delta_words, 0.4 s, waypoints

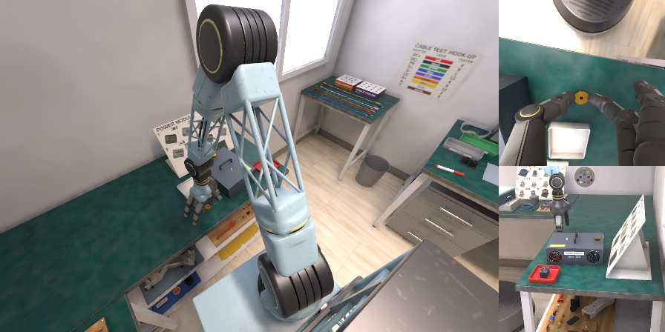R -199 802 501, -4 100 -4, -66 -6 -75, 21, tips 0 -24 175, 30 97 175, 0 21 178, -30 99 175. Camera 862, 0 73 69, 100 0 0

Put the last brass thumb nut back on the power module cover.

R right 25 up 69 away 49 ccw 9 close 15t500507498i500497501m500488495r500499501
